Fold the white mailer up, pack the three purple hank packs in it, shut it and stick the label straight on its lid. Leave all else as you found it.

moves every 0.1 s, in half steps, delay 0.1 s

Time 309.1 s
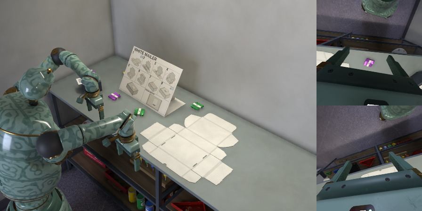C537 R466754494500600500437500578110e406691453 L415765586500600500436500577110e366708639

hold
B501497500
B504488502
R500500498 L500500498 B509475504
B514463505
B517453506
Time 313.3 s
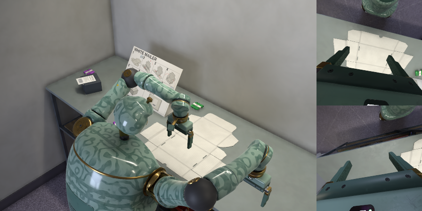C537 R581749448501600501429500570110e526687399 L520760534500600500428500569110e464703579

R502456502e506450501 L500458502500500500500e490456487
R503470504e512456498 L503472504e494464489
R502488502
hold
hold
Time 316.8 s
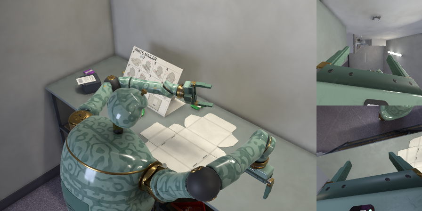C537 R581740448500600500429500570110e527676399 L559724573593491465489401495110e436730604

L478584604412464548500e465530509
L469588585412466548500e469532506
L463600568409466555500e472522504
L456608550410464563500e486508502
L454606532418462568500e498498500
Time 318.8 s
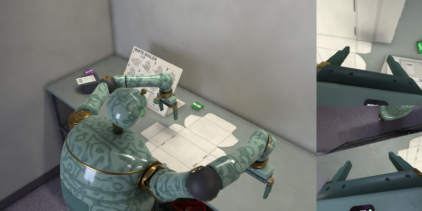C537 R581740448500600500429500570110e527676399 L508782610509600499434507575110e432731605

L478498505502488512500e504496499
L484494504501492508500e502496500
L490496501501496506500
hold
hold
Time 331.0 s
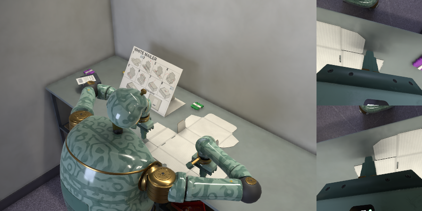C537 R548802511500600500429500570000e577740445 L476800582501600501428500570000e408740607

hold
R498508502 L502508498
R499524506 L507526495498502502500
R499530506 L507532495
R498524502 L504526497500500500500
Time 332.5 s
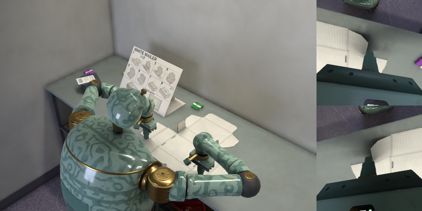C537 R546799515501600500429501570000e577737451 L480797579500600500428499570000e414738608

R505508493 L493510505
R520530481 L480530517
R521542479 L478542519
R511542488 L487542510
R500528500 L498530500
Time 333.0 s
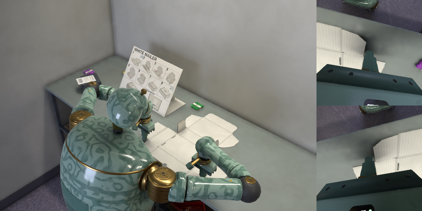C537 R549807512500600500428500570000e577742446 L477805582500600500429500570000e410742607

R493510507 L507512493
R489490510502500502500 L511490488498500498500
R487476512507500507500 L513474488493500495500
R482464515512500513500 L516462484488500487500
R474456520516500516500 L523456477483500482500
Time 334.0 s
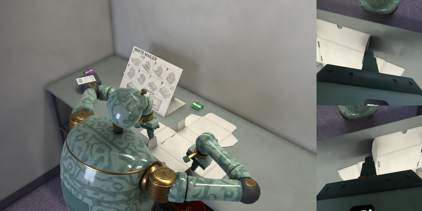C537 R536798525478595521432469567000e577744447 L491796569521595478432530567000e411744607

R453522541523500523500 L542524456476498475500
R462534535521500519500 L536534465481500478500
R471538526514500514500 L527536472488500485500
R482528515 L516528482493500493500
R491512505503500504500 L507514491
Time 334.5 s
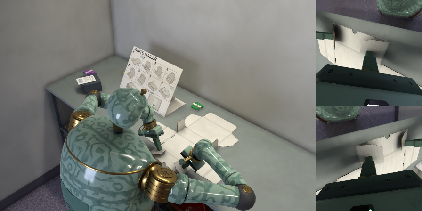C537 R527805533465587534438451561000e575753447 L499803561535587466437549561000e411753605

L502504498500500498500
hold
L500502500
hold
R502478498500500498500 L498480502500500502500
R505444493497500496500 L495444505503500504500
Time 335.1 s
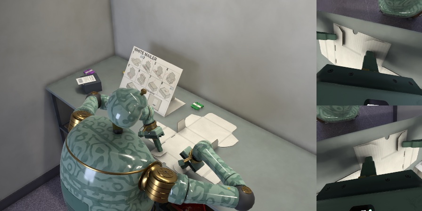C537 R527805533464587535438450561000e574755448 L499803561536587465438550561000e411755604

R509418491497500496500 L493416507
R509412491497498496515 L491410507504500503519
R507434507503482492500 L491432505510518503500
R507470533514458484519 L488464504522544501521
R505494552521440477500 L486488502528562500500
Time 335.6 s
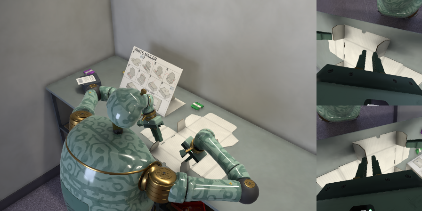C537 R529787533466588533430453555028e577744451 L497785562531590468443544569032e414742607

R506500556525436474515 L486494502530568500519
R503502554527436476500 L486494502532570500500
R503504554525436476511 L486494502532570500513
R500506561525436474500 L488496502530568500500
R493512570527436474509 L488496504529568502505
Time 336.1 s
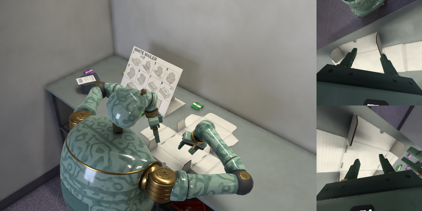C537 R530788546466588532407463502056e574748462 L494783563516596479491522597070e421739607

R486520577527436476500 L488500504525570505500
R482524579525436476504 L488504504521572507504
R478530578523442477500 L489510506517568510500
R478534574520452481500 L489516506515560508500e524514495
R480538563516464486500 L492530503511546507500
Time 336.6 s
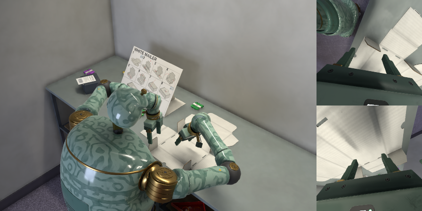C537 R527793566466588532418489444069e566755480 L491784564504600494551503586079e428737606

R481542553511476490500 L496546501507528505500
R485532536507488493500 L498540498504512501500
R492516515 L498520498502504500500
hold
hold
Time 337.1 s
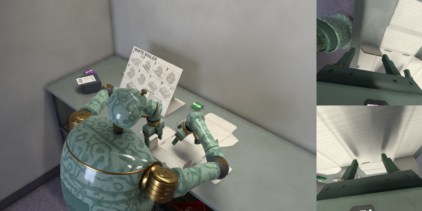C537 R523802578467589532431500428069e558760490 L490793565500600500570500571079e430744605

R500500500 L498498500
R497500506 L495498509
R495502511500502502500 L494500513
R497512508 L495514511
R501524504 L499528506
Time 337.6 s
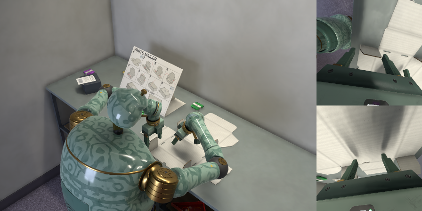C537 R523802579466588533430500429069e557760491 L489792566500600500570500571079e429744605

R500528500 L503528504
R500528500 L505520505
R498522500 L509504509
R500524500 L514490514
R500526500 L521478521
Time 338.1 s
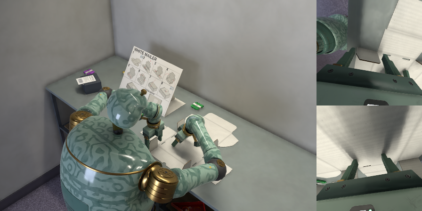C537 R523807579465588533430499429069e556763491 L491797568500600500570500571079e429747605

L526468527
L533466534
L540468541
L545478546e522494495
L547488548
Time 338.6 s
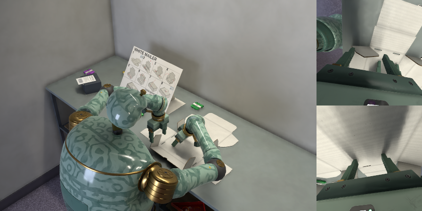C537 R523807579465588533430499429069e556763491 L497789575499600499570502571081e433742604

L545504546
L542512543
L535520536
R500522500 L526524529
R497498496 L515520518
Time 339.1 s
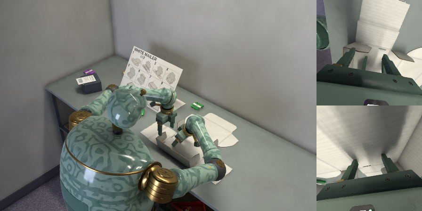C537 R523807579465588533430499429069e556763491 L508789584499600499570502571079e439743602

R497472492499500494490
R491440479499500494500
R485422464497500494490
R481426450495500495500
R476436445493500493495
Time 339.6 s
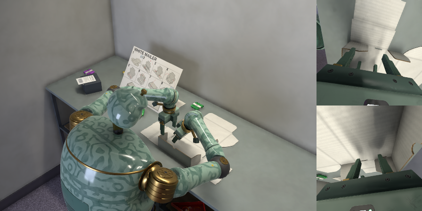C537 R521797575468589532429500429050e560757489 L509789586499600499570501572079e440743602

R469456436493500493500
R460480431493500493496
R464508440493498495500
R474530459496498499489
R485544480496500501500
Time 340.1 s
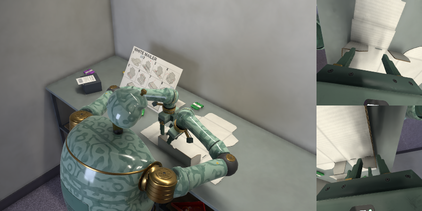C537 R512789559474592527430501429030e565750484 L509789586499600499570501572079e439743602

R493546493e493536493
R498530498
R500512500
hold
R500500500500500500470
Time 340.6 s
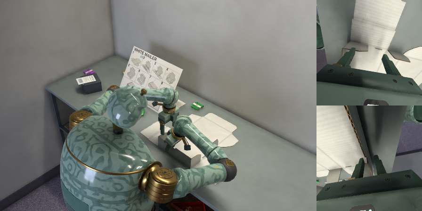C537 R511796557473593526430500429030e564755483 L509789586499600499570501572079e439743602

hold
hold
hold
R498500500
R498506500
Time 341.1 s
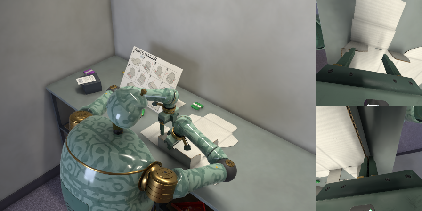C537 R511796557474593526429500430003e564755483 L509789586499600499570502571080e439743602

R498512500
hold
hold
L507490505
L514472514
L531468534
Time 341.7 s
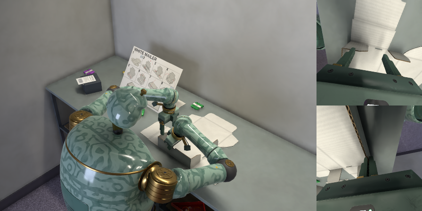C537 R511796557474593527429500430003e565755483 L510788586499600499570501571079e441742602

L545480550
L557492563
L559500567
L555506561
L545516552
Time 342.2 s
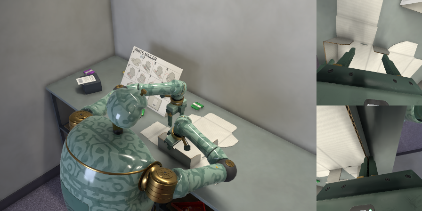C537 R511796557474593527429500430003e564755483 L522784600499600499570501571079e453740596

L529534532
L512546515
L503536504
hold
L500502500
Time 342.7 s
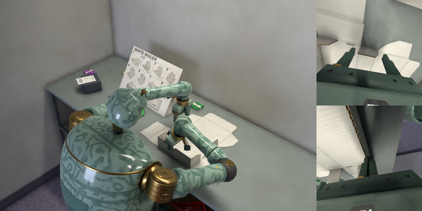C537 R511796557474593527429500430003e564755483 L527792606500600500570500571079e457744593

hold
L500504500
L500518498500502500500
L499532496
L499532494
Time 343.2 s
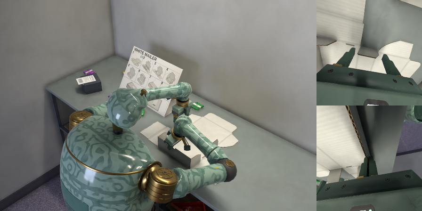C537 R511796557474593527429500430003e564755483 L527794605500600500570500571079e457745593

L497520494
L491504491
L486490486
L479476481
L474466475498500502500
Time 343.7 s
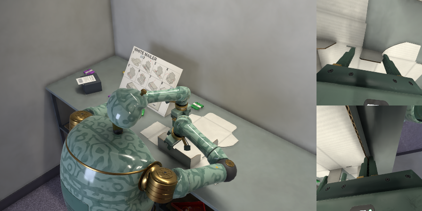C537 R511796557474593527429500429003e564755483 L526797603500600500571500571080e454748594

L469464466
R502514502 L464468458
L459478453
L455490452495500505500
L457502453e473504512
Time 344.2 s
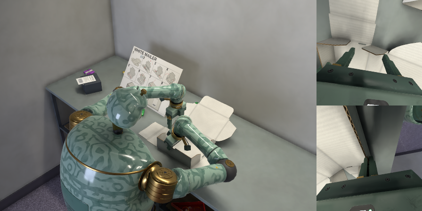C537 R510796557472593526430499428003e564755483 L518788595501600501571498571081e446743599

L462512457
L467522462495500505500
L474526471
L486522484
L493518495
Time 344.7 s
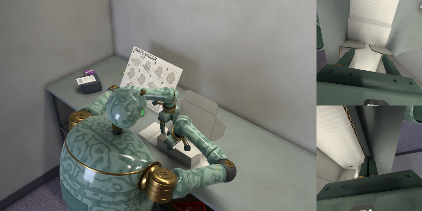C537 R510796557473592526430500428003e564756483 L509788585500600501571499571079e440743602

hold
L500514502495500505500
hold
hold
R503502504500500500500
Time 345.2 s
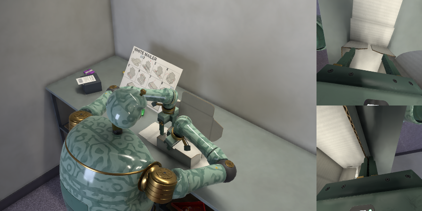C537 R510796557473592527430500428003e564756483 L508788584499600500570500571079e440743602

hold
hold
hold
R500500502500500500500
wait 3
R502500502500500500523
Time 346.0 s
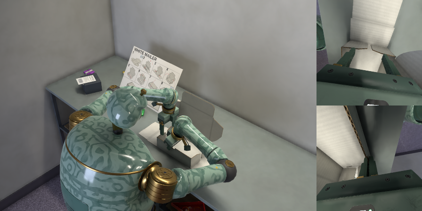C537 R510796557473592527431500428003e564755483 L508788585499600500570500571079e440743602

hold
hold
hold
R500502500498500500503
R506482499498508500500
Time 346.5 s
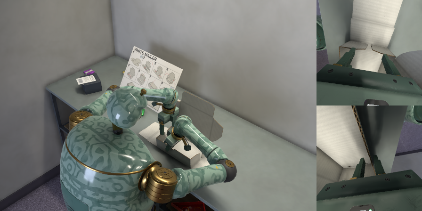C537 R510796557473593526431500428029e564755483 L508788584499600500570501571079e440743602

R514452498498516498500
R529442492496530497500
R544454482491546495504
R559470474489558495500
R567478471489566495500
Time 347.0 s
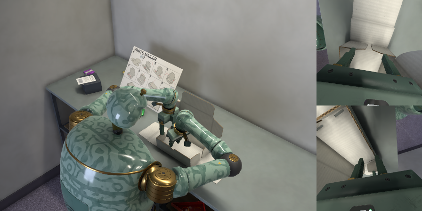C537 R519785553485595528411500454033e569742480 L508788584499600500571501571079e440743602

R567486471489568495500
R565490475493570495500
R562496483499570496500
R559504490504570497500
R557510492508570499500
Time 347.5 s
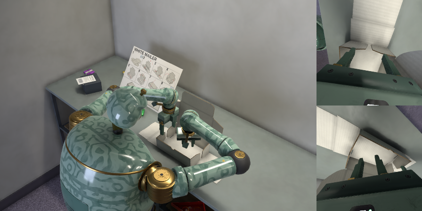C537 R536783547506596528401502516033e573732472 L508788584499600500570501571079e440743602

R556510494512570498500e506494483
R556512494512570498500e504496487
R556512494512570498500e501492494
R542508496510554499500e501492496
R520504499504526499500
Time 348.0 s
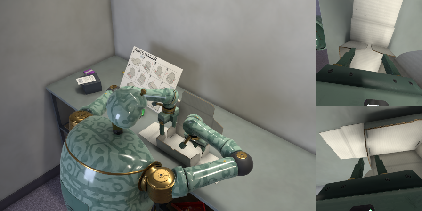C537 R550785545526593527427500569033e574730469 L508788584499600500570501571079e440743602

R504502501
hold
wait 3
R501502504
hold
hold
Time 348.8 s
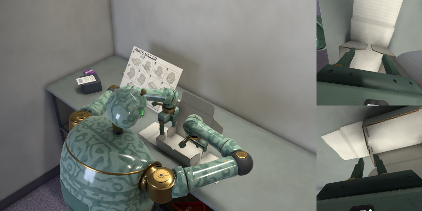C537 R550786545526593527429500571033e574730470 L508788584499600500570501571079e440743602

R502506502 L500516500496500503490
R505528507500498500500 L504516499
R508550511500496500496 L508516499
R506560513500494500500
R506560511500494500494 L504512499
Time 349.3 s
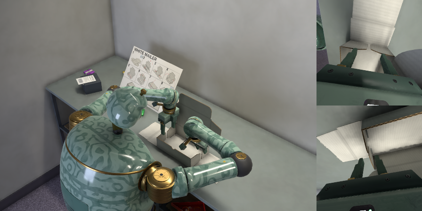C537 R551793546526593527428500569029e574736470 L509789584498600499570502571068e441743602

R501552510
R497542508
R497526504
hold
hold
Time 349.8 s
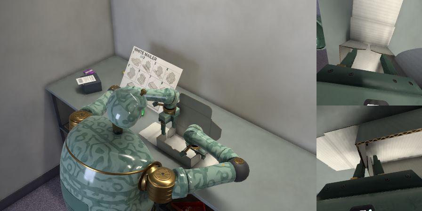C537 R551803548526593527426500568024e573742471 L509789584498600499570502571068e441743602

R502500500500500500476
hold
hold
hold
R500502502
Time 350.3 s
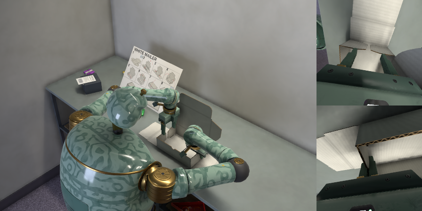C537 R551803548526593527427501568002e573742471 L509789584498600499570502571068e441743602

R500508502
R498514502
R498516502
R500516502
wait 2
L502494500
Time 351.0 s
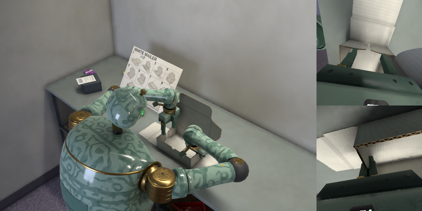C537 R551804548526593527427500568003e573742472 L509789584498600499570502571068e441743602

L500478500496498501493
L486468514496480497500
L466472529493458495489
L451486539491442491500
L447500541491434491489
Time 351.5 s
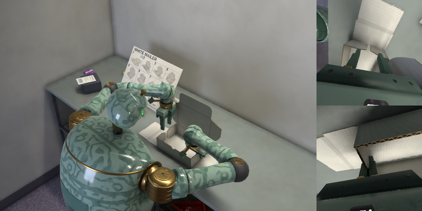C537 R551804548526593527427500568003e573742472 L505783588502600495555503584050e436739604

L447506541491430491500
L447504543491428491489
L447504543490430489500
L448506545488430489489
L447510543484432488500
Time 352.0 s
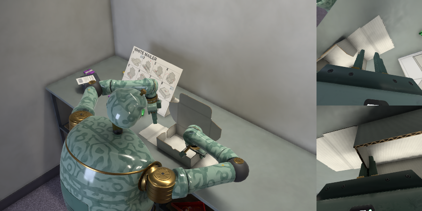C537 R551804548526593527427500568003e573742472 L490784599516598492495509599017e413739608

L448514545480436487491
R502514500503500504500 L448522545474440483500
R502514500507500507500 L450532545467446480493
R502514500507498509500 L459542538469456480500
R502514500507498509500 L473550528476466483500
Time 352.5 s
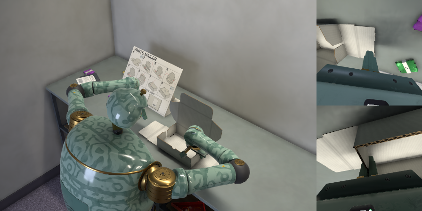C537 R551804548523593530427496568003e573743469 L476791612538591482445538575000e386742602

R502514500507500509500 L493562509484478488500
R500514500507500509500 L506568497
L507548495498498498500
L504518497
R500514502
